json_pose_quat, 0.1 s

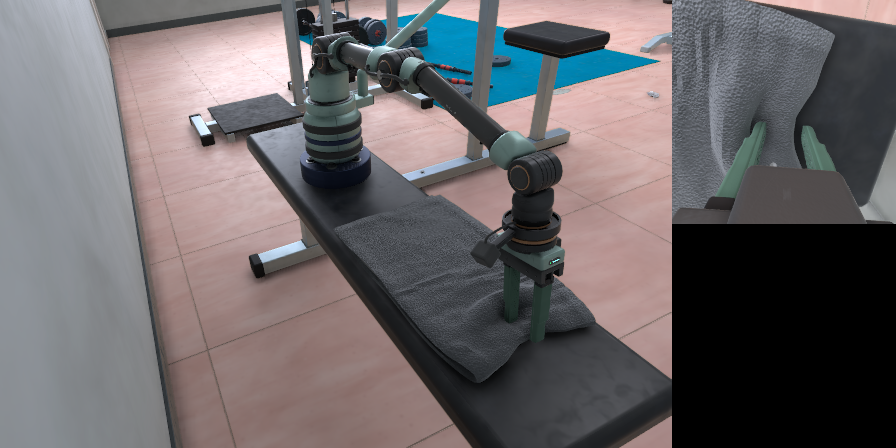R 624 -46 482, 13 -1 -99, 99 -8 13, 39. Camera 911 -482 989, -74 38 -56, 50 86 -8
{"arm": {"position": [0.624, -0.046, 0.482], "rotation": [0.047, 0.735, 0.675, 0.044], "gripper": 0.039}}

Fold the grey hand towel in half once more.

{"arm": {"position": [0.614, -0.045, 0.478], "rotation": [0.033, 0.735, 0.676, 0.030], "gripper": 0.034}}
